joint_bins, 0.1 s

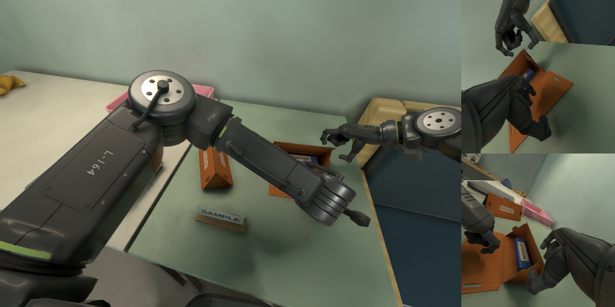R joints 96 69 -101 98 139 -44 -47, 519 -220 74, 0 39 -92, 53 78 33, 28, tips 13 11 91, 13 68 92, 5 36 62, -9 34 55, -18 33 50. L joints 101 -6 -107 107 51 -80 108, 413 -159 10, 12 -2 -99, -96 24 -12, 28, tips 13 -11 90, 13 -68 91, 5 -37 63, -8 -34 56, -18 -33 50. Torso joints 544. Base. Camera 133 9 435, 68 9 -72, 13 -99 0

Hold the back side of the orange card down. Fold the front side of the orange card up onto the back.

124 126 131 123 135 123 118 91 128 128 128 128 128 128 128 128 128 128 128 128 128 128 128 134 123 123 125 135 129 139 89 128 128 128 128 128 128 128 128 128 128 128 128 128 128 128 128 128 128 128
